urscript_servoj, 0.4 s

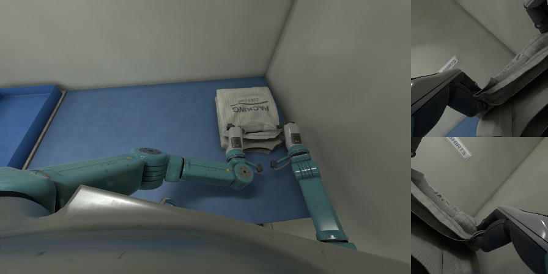R joints 4 15 -12 88 -17 -3 32, 553 -217 86, 71 12 -69, 68 11 72, 2, tips 19 33 125, 22 52 126, 4 49 127. L joints 41 -4 -93 67 -43 -94 107, 494 -17 85, 70 20 -69, -67 -18 -72, 3, tips 12 -32 124, 21 -50 125, 3 -51 128. Torso joints 388. Base. Head 12 58. Camera 110 14 630, 52 11 -85, 21 -98 0
servoj([0.0727, 0.2631, -0.2070, 1.5420, -0.2962, -0.0449, 0.5601]) # right
rq_move(250) # right
set_thumb([0.019, 0.033, 0.125]) # right
set_index([0.022, 0.052, 0.126]) # right
set_middle([0.004, 0.049, 0.127]) # right
servoj([0.7108, -0.0625, -1.6181, 1.1704, -0.7532, -1.6344, 1.8741]) # left
rq_move(246) # left
set_thumb([0.012, -0.032, 0.124]) # left
set_index([0.021, -0.050, 0.125]) # left
set_middle([0.003, -0.051, 0.128]) # left
set_torso([0.388])
set_base([0.000, 0.000, 0.0000])
set_head([0.2111, 1.0106])

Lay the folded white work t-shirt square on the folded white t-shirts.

servoj([0.0779, 0.2711, -0.2223, 1.5670, -0.2946, -0.1151, 0.5573]) # right
rq_move(255) # right
set_thumb([0.016, 0.035, 0.122]) # right
set_index([0.021, 0.061, 0.126]) # right
set_middle([0.004, 0.066, 0.126]) # right
servoj([0.7167, -0.0292, -1.6020, 1.2339, -0.7201, -1.6076, 1.8493]) # left
rq_move(255) # left
set_thumb([0.016, -0.035, 0.122]) # left
set_index([0.021, -0.061, 0.125]) # left
set_middle([0.004, -0.066, 0.127]) # left
